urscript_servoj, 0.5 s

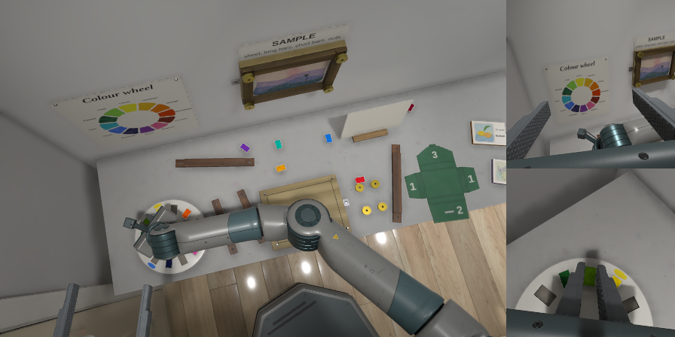R joints 71 -9 -83 60 -134 67 49, 740 221 857, 47 21 -86, 42 -91 0, 18. L joints 151 -8 136 139 111 94 -147, 565 267 1269, 81 -55 -21, -55 -84 6, 128. Torso joints 717. Base. Camera 465 19 2000, 20 -13 -97, -54 -84 0
servoj([1.2396, -0.1625, -1.4572, 1.0556, -2.3410, 1.1761, 0.8566]) # right
rq_move(219) # right
servoj([2.6277, -0.1358, 2.3668, 2.4297, 1.9386, 1.6487, -2.5620]) # left
rq_move(0) # left
set_torso([0.717])
set_base([0.000, 0.000, 0.0000])

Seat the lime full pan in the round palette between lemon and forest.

servoj([1.2302, -0.1710, -1.4619, 1.0265, -2.3494, 1.1497, 0.8460]) # right
rq_move(228) # right
servoj([2.6276, -0.1352, 2.3669, 2.4293, 1.9376, 1.6493, -2.5623]) # left
set_base([0.000, 0.000, 0.0002])
